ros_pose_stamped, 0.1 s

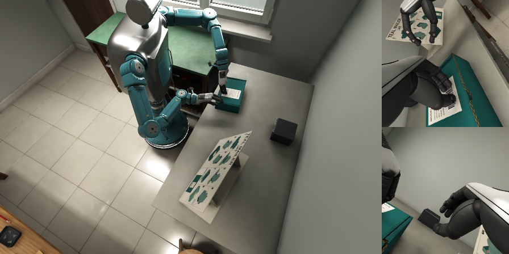R 514 -179 921, 76 11 -64, 65 -10 75, 26, tips 15 26 124, 21 67 125, 4 67 125. L 532 -24 866, 26 -1 -97, -11 99 -4, 16, tips 14 -32 124, 21 -64 125, 4 -63 125. Base. Camera 545 -870 1805, -16 49 -86, 98 21 -6
right_pose: {position: {x: 0.5136, y: -0.1792, z: 0.9211}, orientation: {x: 0.659, y: 0.623, z: 0.344, w: 0.245}}
right_gripper: {position: 0.0257}
right_thumb: {thumb_x: 0.0152, thumb_y: 0.0262, thumb_z: 0.1243}
right_index: {index_x: 0.0208, index_y: 0.0670, index_z: 0.1251}
right_middle: {middle_x: 0.0044, middle_y: 0.0669, middle_z: 0.1255}
left_pose: {position: {x: 0.5321, y: -0.0236, z: 0.8663}, orientation: {x: -0.059, y: 0.990, z: -0.013, w: 0.128}}
left_gripper: {position: 0.0162}
left_thumb: {thumb_x: 0.0143, thumb_y: -0.0319, thumb_z: 0.1242}
left_index: {index_x: 0.0212, index_y: -0.0637, index_z: 0.1250}
left_middle: {middle_x: 0.0042, middle_y: -0.0626, middle_z: 0.1254}
base: {forward: 0.0000, left: 0.0000, turn_left: 0.000}

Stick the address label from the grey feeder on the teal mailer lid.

right_pose: {position: {x: 0.5136, y: -0.1792, z: 0.9204}, orientation: {x: 0.659, y: 0.623, z: 0.344, w: 0.245}}
right_gripper: {position: 0.0260}
right_thumb: {thumb_x: 0.0154, thumb_y: 0.0258, thumb_z: 0.1243}
right_index: {index_x: 0.0207, index_y: 0.0670, index_z: 0.1251}
right_middle: {middle_x: 0.0044, middle_y: 0.0670, middle_z: 0.1254}
left_pose: {position: {x: 0.5254, y: -0.0219, z: 0.8635}, orientation: {x: -0.058, y: 0.990, z: -0.009, w: 0.125}}
left_gripper: {position: 0.0179}
left_thumb: {thumb_x: 0.0164, thumb_y: -0.0308, thumb_z: 0.1242}
left_index: {index_x: 0.0222, index_y: -0.0631, index_z: 0.1260}
left_middle: {middle_x: 0.0042, middle_y: -0.0631, middle_z: 0.1255}
